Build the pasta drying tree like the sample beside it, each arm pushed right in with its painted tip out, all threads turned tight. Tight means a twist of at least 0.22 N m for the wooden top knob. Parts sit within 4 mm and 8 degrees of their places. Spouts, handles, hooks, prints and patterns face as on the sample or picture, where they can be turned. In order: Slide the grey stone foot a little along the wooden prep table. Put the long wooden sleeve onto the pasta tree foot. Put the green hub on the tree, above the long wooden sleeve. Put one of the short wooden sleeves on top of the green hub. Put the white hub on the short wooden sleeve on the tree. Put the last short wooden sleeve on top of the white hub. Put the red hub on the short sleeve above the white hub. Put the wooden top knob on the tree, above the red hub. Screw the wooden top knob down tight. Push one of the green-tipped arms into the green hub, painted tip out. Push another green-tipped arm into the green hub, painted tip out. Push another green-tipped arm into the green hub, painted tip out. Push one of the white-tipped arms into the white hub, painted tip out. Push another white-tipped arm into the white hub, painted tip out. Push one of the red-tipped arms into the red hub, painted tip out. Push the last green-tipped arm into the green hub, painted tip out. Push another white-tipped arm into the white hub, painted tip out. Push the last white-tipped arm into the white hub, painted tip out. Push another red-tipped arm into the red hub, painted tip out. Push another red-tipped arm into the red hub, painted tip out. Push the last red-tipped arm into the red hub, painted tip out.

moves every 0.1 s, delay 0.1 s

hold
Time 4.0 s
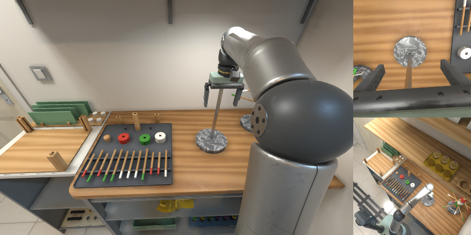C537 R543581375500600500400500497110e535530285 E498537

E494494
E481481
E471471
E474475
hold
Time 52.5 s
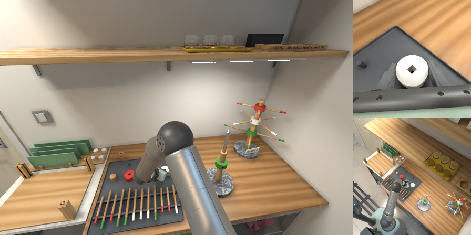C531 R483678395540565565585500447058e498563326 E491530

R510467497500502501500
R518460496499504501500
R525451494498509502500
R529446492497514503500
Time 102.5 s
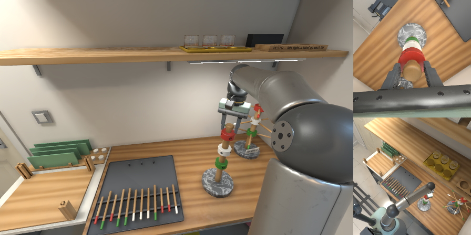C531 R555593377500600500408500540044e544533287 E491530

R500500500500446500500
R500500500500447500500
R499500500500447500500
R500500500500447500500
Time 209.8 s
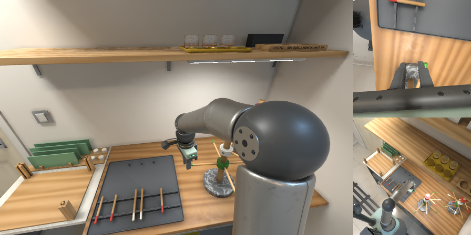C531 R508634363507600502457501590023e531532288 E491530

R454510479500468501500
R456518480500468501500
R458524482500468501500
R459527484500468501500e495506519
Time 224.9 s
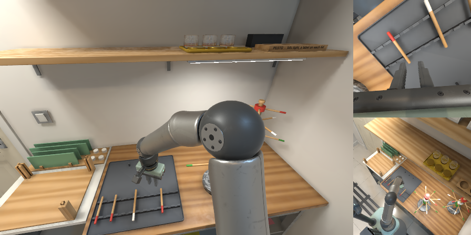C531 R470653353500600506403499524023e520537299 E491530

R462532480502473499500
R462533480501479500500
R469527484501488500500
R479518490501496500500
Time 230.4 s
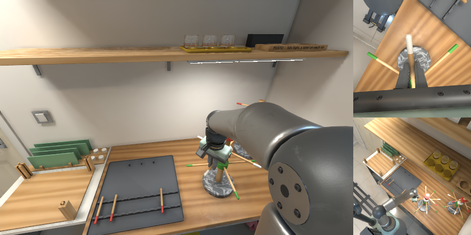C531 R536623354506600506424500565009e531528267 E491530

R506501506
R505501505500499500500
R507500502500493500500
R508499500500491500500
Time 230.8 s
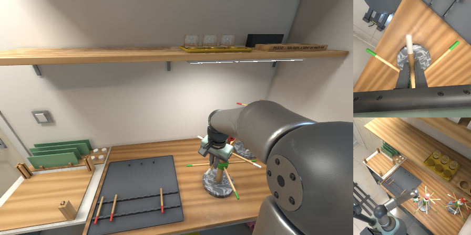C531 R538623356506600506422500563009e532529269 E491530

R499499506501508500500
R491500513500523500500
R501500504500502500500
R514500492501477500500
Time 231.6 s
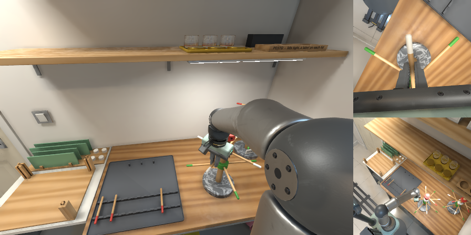C531 R538623358506600505429500571009e532529272 E491530

R504499499501496500500
R489500511500522499500
R498500504500504499500
R513500492500478500500
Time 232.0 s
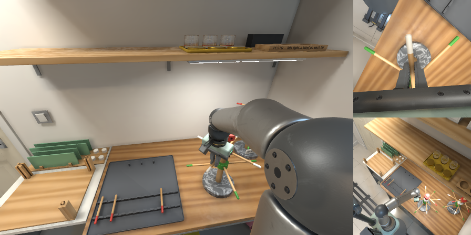C531 R538623358507600505429501571009e532529271 E491530

R504499499501496501500
R490500511500522500500
R499500504500504499500
R512500492501478500500
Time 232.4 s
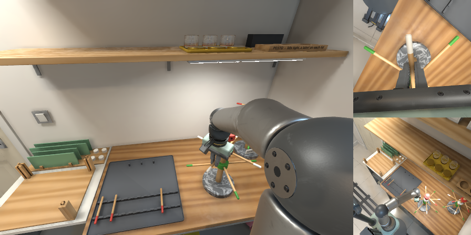C531 R538623359506600505429501571009e533529272 E491530

R504499499501496500500
R490500511500522499500
R498500505500505499500
R512500492500479500500
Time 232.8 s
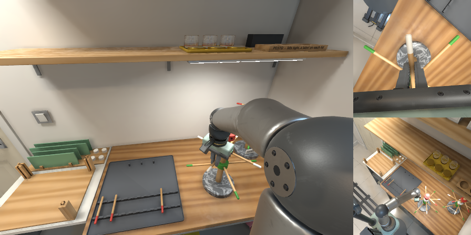C531 R539623359506600506429500570009e533529272 E491530

R504500499501495500500
R490500511500521500500
R499500504500505499500
R512500493500480500500
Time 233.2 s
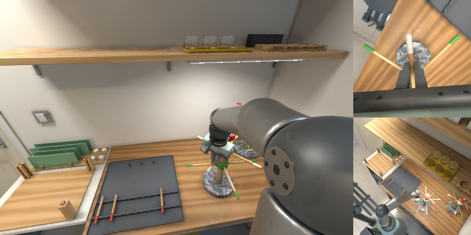C531 R539623359506600506429500570009e533529273 E491530

R504499500501496500500
R491500511500520499500
R499500505500504499500
R511500494501481500500
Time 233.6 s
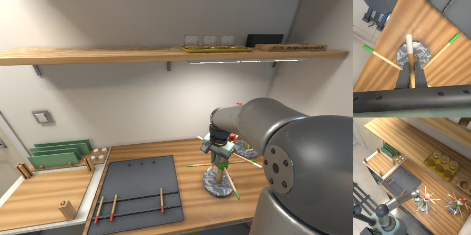C531 R539623359507600505429501570009e533529273 E491530

R503500500501496500500
R491499511500519500500
R499500505500504500500
R510500495501482500500
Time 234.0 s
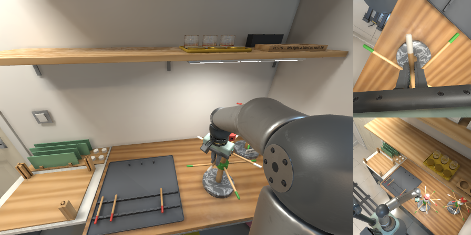C531 R540623360506600505428501570009e533529273 E491530

R504500500501497500500
R494500510500517499500
R500500505500503499500
R510500495501483500500
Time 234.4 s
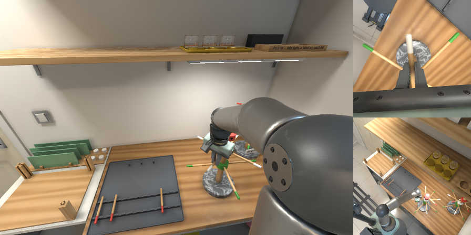C531 R540623360506600505428501569009e533529273 E491530

R504500500501497500500
R493500510500517499500
R499500506500503499500
R509500496501484500500
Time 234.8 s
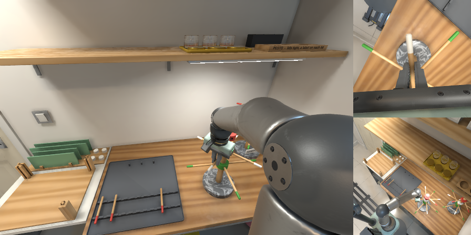C531 R540623360506600506428501569009e533529274 E491530

R505500500501497500500
R494500509500516500500
R499500506500503500500
R509501496501485500500
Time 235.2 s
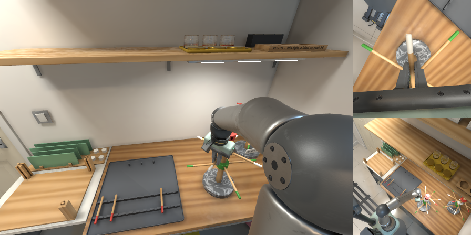C531 R541623360506600506427500569009e533529274 E491530

R504501500501498500500
R494500509500516499500
R498500506500505499500
R507501496500487500500
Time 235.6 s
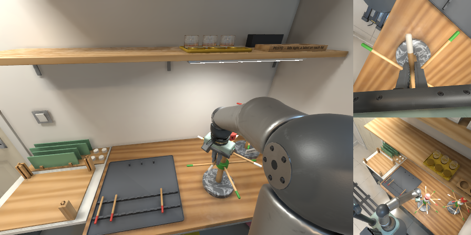C531 R541623361506600506428500569009e533529274 E491530

R505500495500491500500
R497500500500503500500
R496500502501505500500
hold
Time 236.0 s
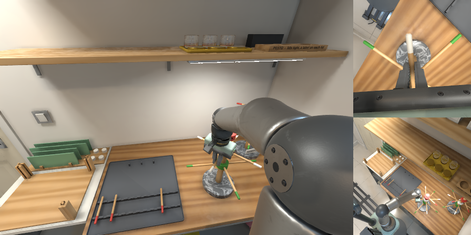C531 R541623359505600506423500563009e533529273 E491530

hold
R500499502500500499514
hold
hold
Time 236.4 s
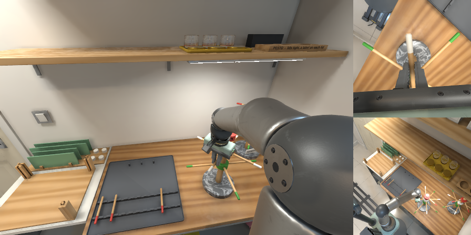C531 R541623359505600506423500564023e533529273 E491530

hold
hold
hold
hold
R499490499
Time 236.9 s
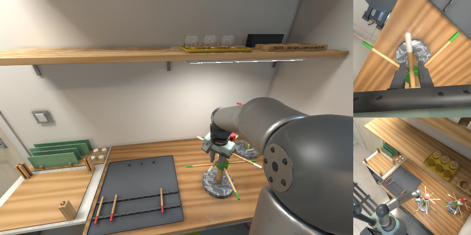C531 R541623359506600506423500564023e533529273 E491530

R497480498
R487479496
R475485495500498500500
R460492492500493500500
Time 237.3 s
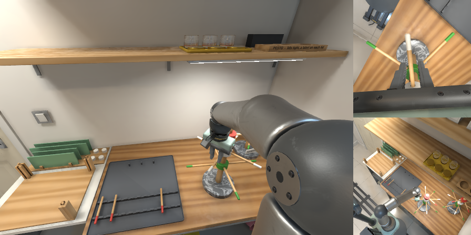C531 R538617358506600506423500564023e532528269 E491530

R449500490500487501500
R446513491499483501500
R448524492499481500500
R452534493500481500500
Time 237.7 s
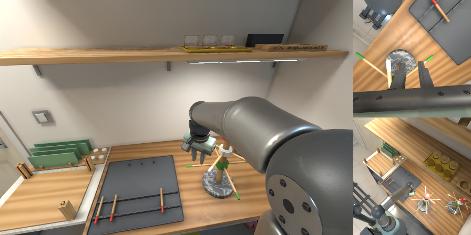C531 R515619354504600507411500546023e529528268 E491530

R457540494500480501500
R462545496500480501500e500505530
R466549497501480500500
R470551497501480500500
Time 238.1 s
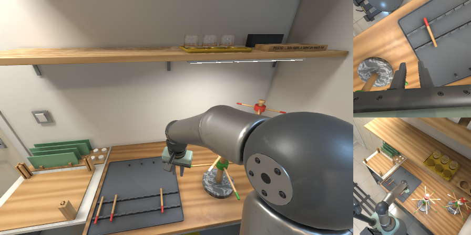C531 R498634352502600507402500521023e528530277 E491530

R471552496500481501500
R473551497500484501500
R476549497501487500500
R485540498501492500500
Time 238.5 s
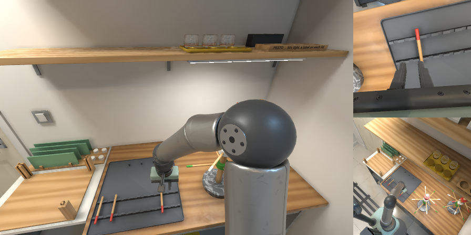C531 R485657351499600508400500492023e526535296 E491530

R494528500
R499513501
R500503501
R501500500500500500500
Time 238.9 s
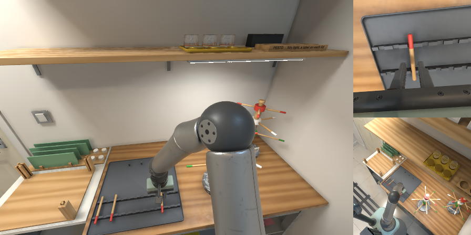C531 R481670350499600509401500485023e521541306 E491530

hold
R500502500
R500510501
R500519502
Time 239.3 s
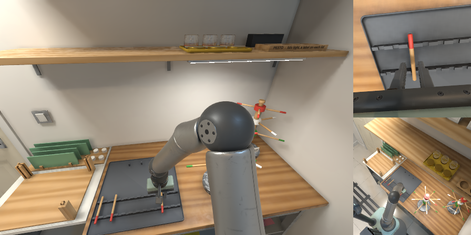C531 R481671350499600509401500485023e520542308 E491530

R499522503
R499519502
R500511501
hold
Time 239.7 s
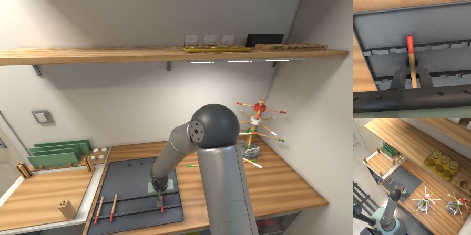C531 R481680351499600508401500485023e517545313 E491530

hold
R500500500500500500477
hold
hold
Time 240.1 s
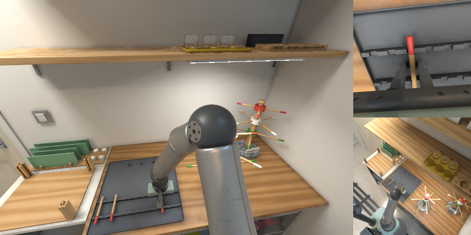C531 R481680351499600509401500485010e517545313 E491530

hold
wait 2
R501484500
R503467502500502501500
R511456509499511503500
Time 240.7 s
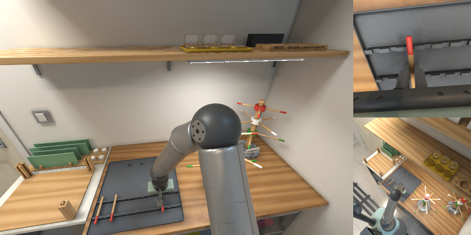C531 R481673352498600509401500487009e520542308 E491530

R518452517497520505500
R520455520496528507500e524487478
R517462521496533507500e517492485
R513468522495534507500
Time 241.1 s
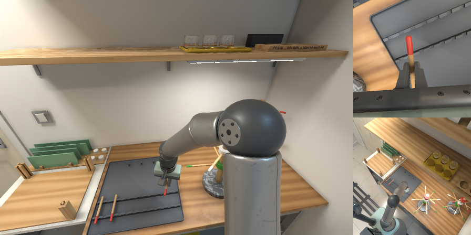C531 R488656359493600506402492520009e529537300 E491530

R511470522494535507500
R510471523493535507500
R509472525492535507500
R509473525491534506500
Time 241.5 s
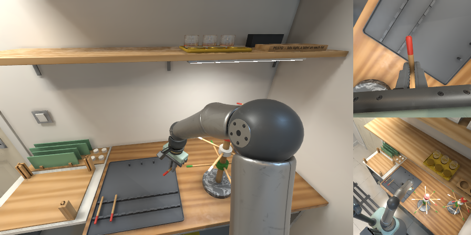C531 R494640370483599502434487574009e532536297 E491530

R510473524491534506500
R514474524491534505500
R518475523489534505500
R521477521488534505500
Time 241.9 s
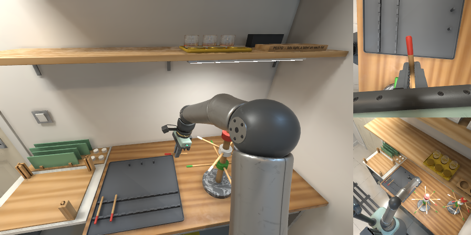C531 R499630380476597498475495597009e533537300 E491530

R524479519488534504500
R527480517488533504500
R529481516487533504500
R530482514486533503500
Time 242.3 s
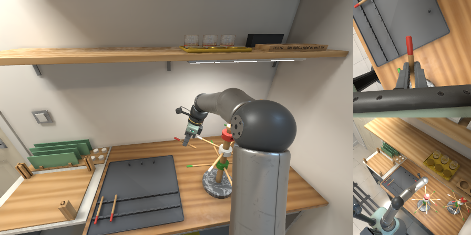C531 R510620388467594495526514595009e536539304 E491530

R530483514485533503500
R531483513484532503500e513509514
R532484512483532503500e514511515
R534484512483532502500e513512515
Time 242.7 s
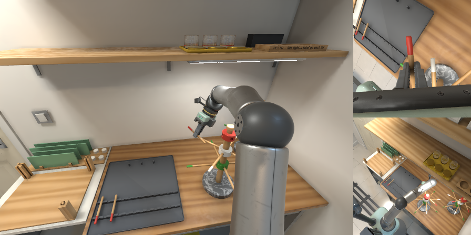C531 R524612394459591491567536565009e540542309 E491530

R536483511483530502500
R542482512484527501500
R546482512485523501500
R540485509490515501500
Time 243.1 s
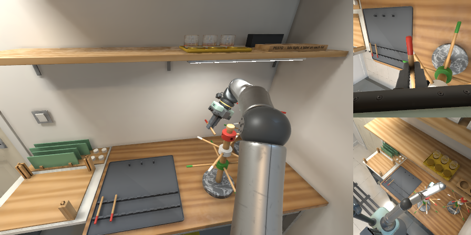C531 R544603400452587487586550514009e549551320 E491530

R530490505496507500500
R515495502
hold
hold
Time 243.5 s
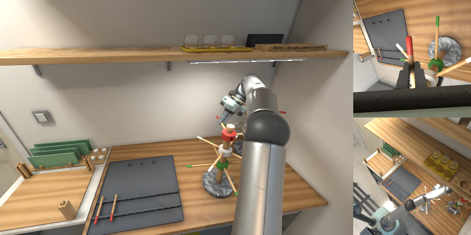C531 R552600401451586487586550507009e553555323 E491530

hold
R500500496500499500500
R500500492
R500499491
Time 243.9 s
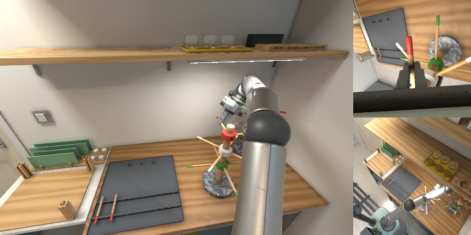C531 R552601400451586487586550508009e553554322 E491530

R500499493501499500500
R498499494503494500500
R496498495504492501500
R503502497496506500500
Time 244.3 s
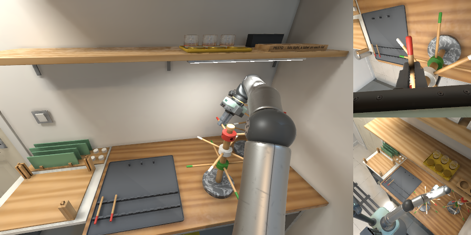C531 R551600397451586487585550516009e552551318 E491530

R510506498489519499500
R501501498499501500500
R491495496511481501500
R498500497502496500500
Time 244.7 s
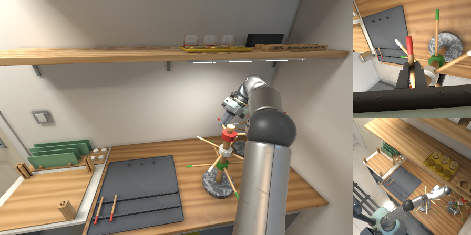C531 R551600396451586487585550516009e552550318 E491530

R510506499489518499500
R503502499497504500500
R491495496510482501500
R498499497502496499500
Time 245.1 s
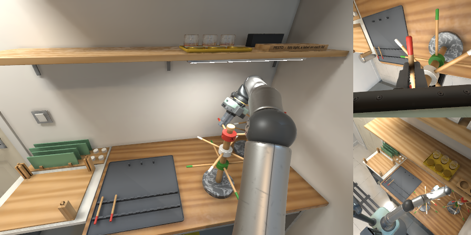C531 R552600396451586487585550515009e551550318 E491530

R509506499489518499500
R502502499498503500500
R492495497510481501500
R499499497502496500500
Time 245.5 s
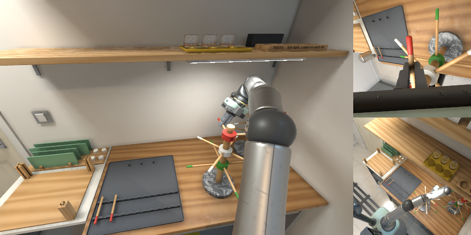C531 R552600396452587487585550516009e551550318 E491530

R510505499489519499500
R502501498497504500500
R491495496510481500500e500495493
R498499497502496500500
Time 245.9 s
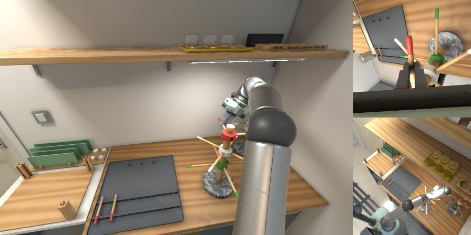C531 R552600396451586487586550510009e551551318 E491530

R510505499489518499500
R502502498497503500500
R491495496510481501500
R499499497502496500500
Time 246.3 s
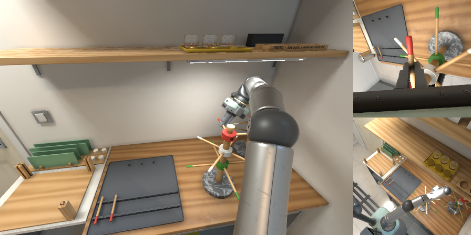C531 R552600395451586487586550510009e552550317 E491530

R510505499489519499500
R502501498497504500500
R491495496510481501500
R498499497502496500500
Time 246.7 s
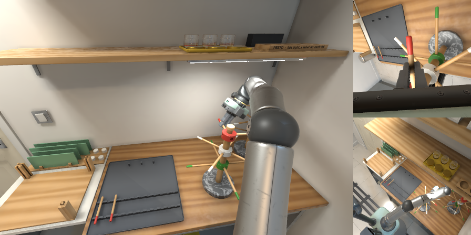C531 R552600395451586487586550510009e552550317 E491530

R510505499489518499500
R503501499497504500500
R492495497510482500500
R498499497502496499500
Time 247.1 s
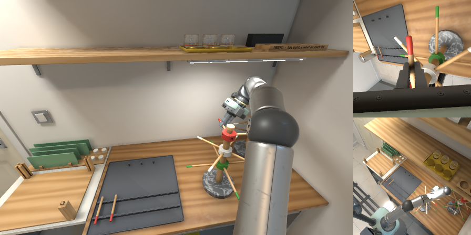C531 R552600395451586487586550510009e552550317 E491530

R509505498489517500500
R503501499497503501500
R492495497510483500500
R499499497502497499500
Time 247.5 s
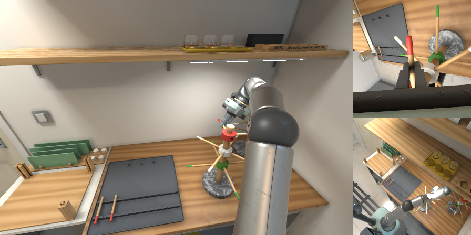C531 R552600394451586487586551510009e552550317 E491530

R508505498489517500500
R502501499497503501500
R493495497509483500500
R499499497502496499500
